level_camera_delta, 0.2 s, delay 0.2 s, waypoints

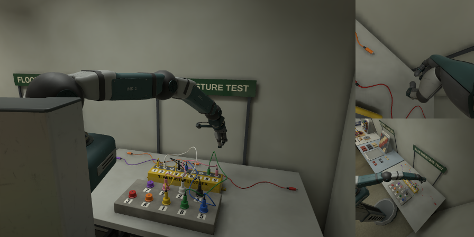R 230 438 1107, 16 98 -9, 44 0 90, 9, tips 17 30 106, 18 65 108, 6 43 74. Base. Camera 597, 0 25 97, 100 0 0

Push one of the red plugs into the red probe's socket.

R500543500501499499499t500500500i499499500m500500500 B500500500
